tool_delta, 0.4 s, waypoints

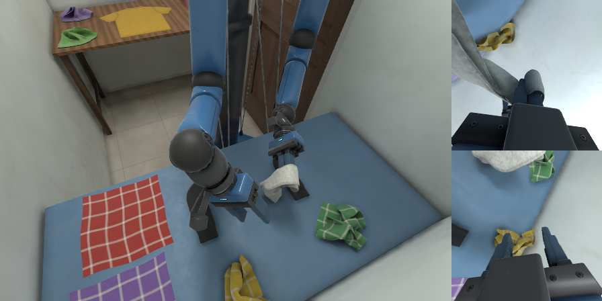R 74 483 187, 56 80 -19, 76 -59 -26, 54. L 183 523 316, -9 7 -99, 66 -74 -12, 6. Base. Camera 1444, 2 79 61, 100 -2 0

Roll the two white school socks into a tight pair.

R507509509510498503496 L502463489507500507494 B500500500
